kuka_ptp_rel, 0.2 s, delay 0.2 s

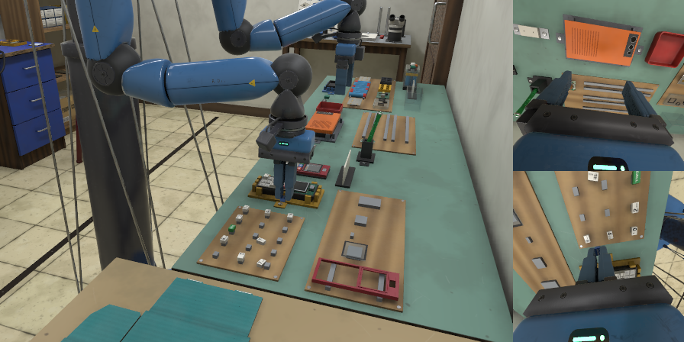R joints -11 -5 102 -1 -97 -82, 400 -153 51, 0 -1 -100, -100 -6 0, 8. L joints 27 4 109 0 -112 -27, 407 383 137, 0 0 -100, 0 100 0, 94. Torso joints 775. Base. Camera 608 -871 440, -31 85 -42, 93 35 2

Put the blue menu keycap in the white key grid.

R: PTP_REL {A1 -5.72, A2 0.68, A3 -0.84, A4 0.07, A5 0.09, A6 6.22}
R: GRIP(0.5)
